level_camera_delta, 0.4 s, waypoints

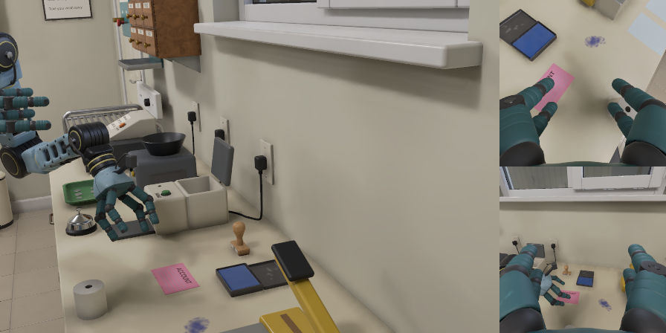R -366 156 913, 86 7 51, 51 0 -86, 112, tips 19 -66 131, 19 66 131, -19 66 131, -19 -66 131. L -264 444 1083, 45 77 -45, -55 -16 -82, 72, tips 19 44 131, 19 -44 131, -19 -44 131, -19 44 131. Camera 1447, -1 29 96, 100 5 0

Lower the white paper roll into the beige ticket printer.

R502500503500500500500 L452525437530496525501t500500500i500500500m500500500r500500500
